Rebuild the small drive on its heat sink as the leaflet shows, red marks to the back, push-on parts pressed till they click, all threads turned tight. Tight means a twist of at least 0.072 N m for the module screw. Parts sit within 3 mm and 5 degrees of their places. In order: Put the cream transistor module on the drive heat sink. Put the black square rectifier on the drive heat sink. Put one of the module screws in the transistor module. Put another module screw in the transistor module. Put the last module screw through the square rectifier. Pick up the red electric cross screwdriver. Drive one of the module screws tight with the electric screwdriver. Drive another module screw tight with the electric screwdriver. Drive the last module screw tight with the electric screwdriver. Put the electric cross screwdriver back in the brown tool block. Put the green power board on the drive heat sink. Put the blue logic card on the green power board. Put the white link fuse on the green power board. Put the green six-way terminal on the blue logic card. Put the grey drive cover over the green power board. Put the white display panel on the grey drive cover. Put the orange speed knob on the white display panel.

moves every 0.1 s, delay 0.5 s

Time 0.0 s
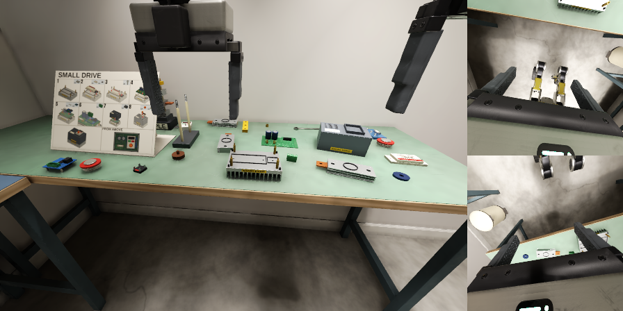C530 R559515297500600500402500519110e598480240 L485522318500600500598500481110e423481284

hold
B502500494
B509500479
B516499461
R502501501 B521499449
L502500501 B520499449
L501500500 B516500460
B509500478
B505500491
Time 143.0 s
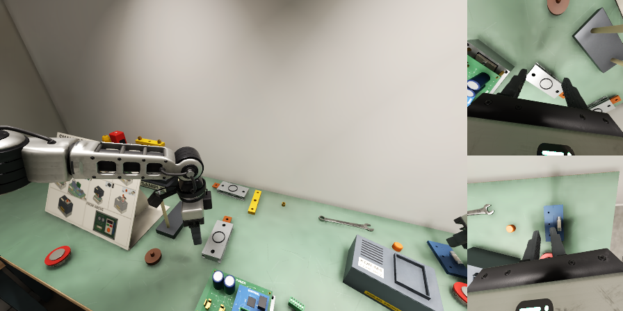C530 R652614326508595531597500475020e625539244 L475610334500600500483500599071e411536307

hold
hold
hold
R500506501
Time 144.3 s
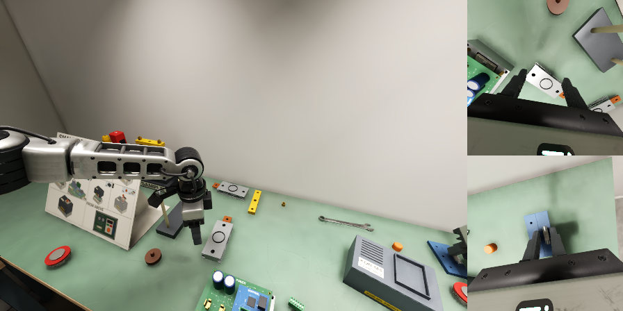C530 R657627327511594533595500467020e622546250 L475610334500600500483500599071e411536307

hold
hold
hold
hold
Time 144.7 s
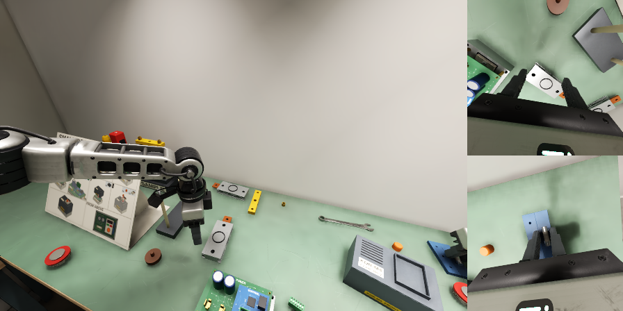C530 R657628327511594533595500467020e622547250 L475610334500600500483500599071e411536307

hold
R500491500
R498481500
R489473498500497500500
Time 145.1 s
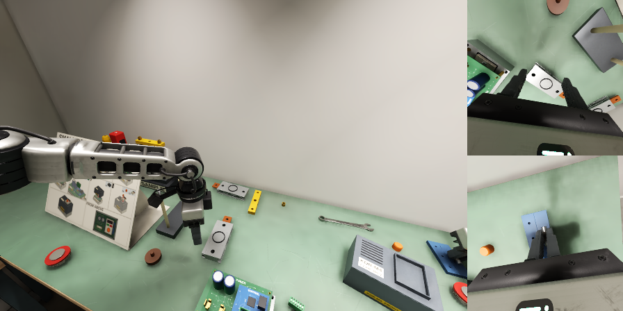C530 R657628327511594533595500467008e622547250 L475610334500600500483500599071e411536307

R476472495500493501500
R462476492500490501500
R452481491499487500500
R447483490499486500500
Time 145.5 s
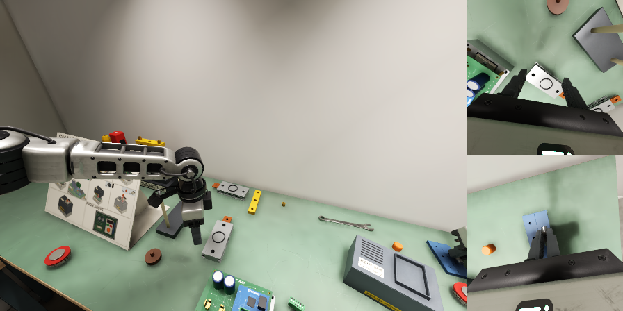C530 R657624327511594533595500467008e623544249 L475610334500600500483500599071e411536307

R445484490500485501500e504490482 Le500500499
R446484490500485501500
R446484490500485501500
R446484490500486500500
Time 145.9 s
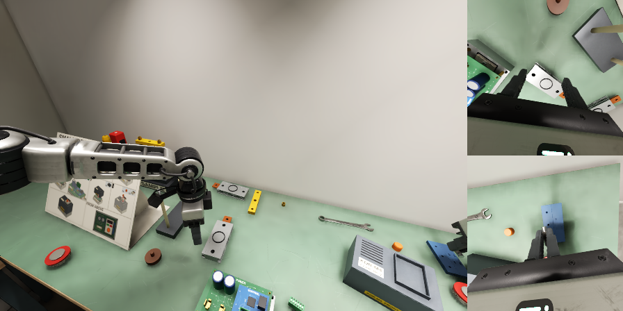C530 R643614324507594534598500481008e627538239 L475610335500600500483500599071e411536307

R446483490500486500500
R446483489499486501500
R446484489499485501500e499492503
R446485490500485500500
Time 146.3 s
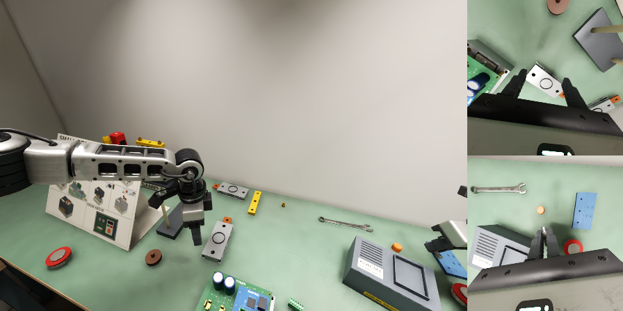C530 R620608320499594534600500502008e628536232 L475611335500600500483500599071e411537307

R446486490500485500500
R445489489500485501500
R445492489500486501500
R445495489500486500500
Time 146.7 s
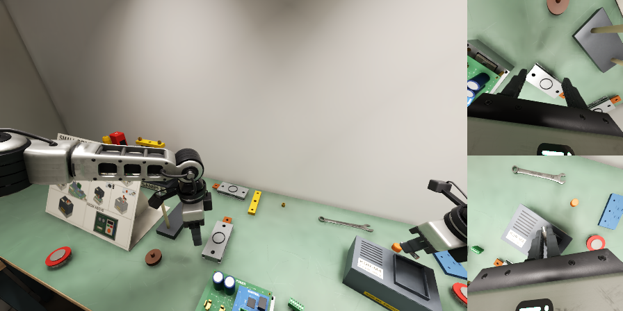C530 R597600315492594533597500523008e628533231 L475610335500600500483500599071e411537307

R445498489500485500500e489492531
R444502488499485501500e486490534
R444504488499486501500
R445505488500486500500
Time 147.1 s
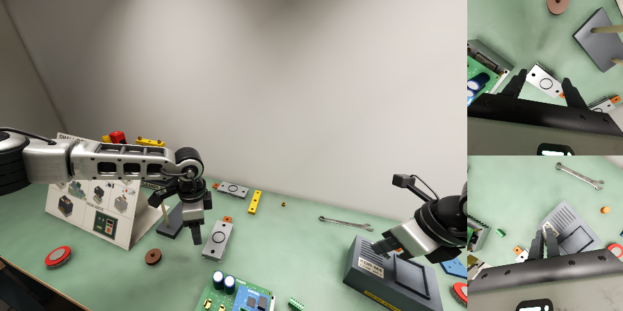C530 R573595310485594531590500543008e626530238 L475610335500600500483500599071e410537307

R445505489501486500500
R445507488500485501500
R445507488500485501500e467500540
R445507489500486501500e462500539
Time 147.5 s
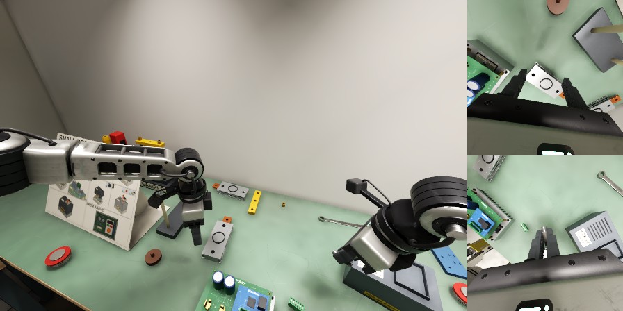C530 R550595305479594527579500562008e620527253 L475610334500600500483500599071e411536307

R445506488500486500500e458502537
R445506488500486500500e454505534
R446506489500486500500e455506529
R450506489500487501500e456507523
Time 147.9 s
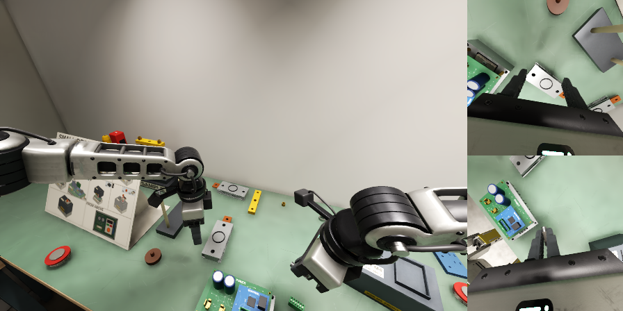C530 R526598300474594522564500577008e608527270 L475610334500600500483500599071e410536307

R456507490500488501500e461507517
R470513493500492501500 Le502497501
R485520496500496500500
R495518499
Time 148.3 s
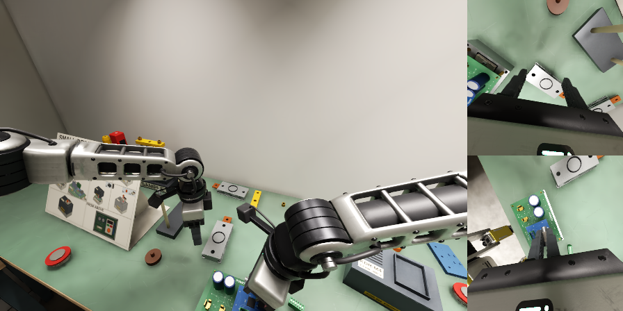C530 R503601296470594516546500589008e588529285 L475610335500600500483500599071e411537307

R499513500
R500506500
R500502500
hold
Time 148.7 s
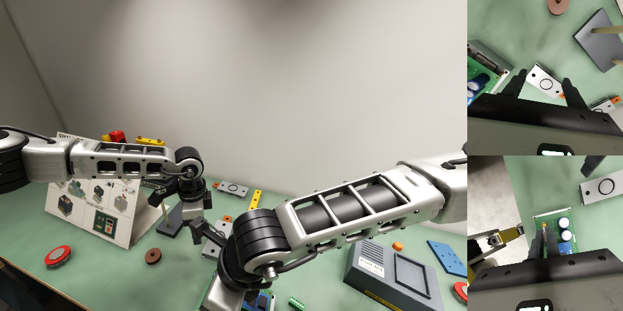C530 R489606292468594512535500594008e576532291 L475610334500600500483500599071e411536307

hold
R500503501
R500506501
R500507500
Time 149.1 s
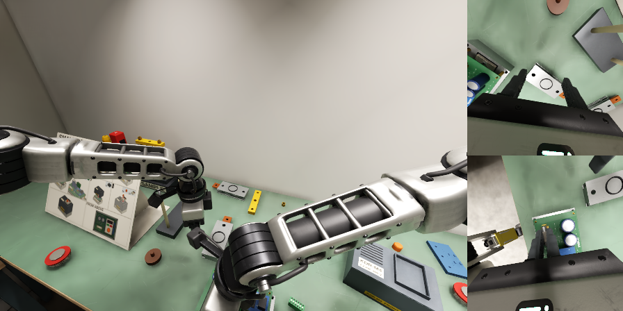C530 R489610292468594512535500594008e575535291 L475610334500600500483500599071e411536307

R500506500
hold
hold
hold
R500502500
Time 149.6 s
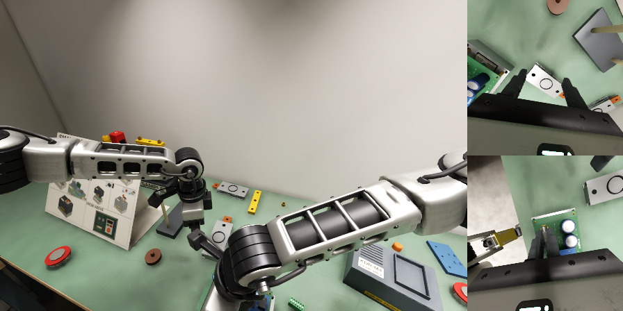C530 R489612292468594512535500594008e574536291 L475610334500600500483500599071e411536307

R501504500
R501507500
R501510500
R501512500
R501513500
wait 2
